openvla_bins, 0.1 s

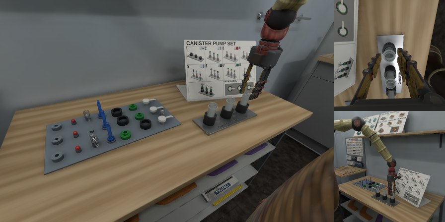R 354 -84 652, -6 82 57, 49 52 -70, 44. Base. Camera 397, 6 -82 -57

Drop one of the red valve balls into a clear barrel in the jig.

128 123 124 128 128 128 86 128 128 128
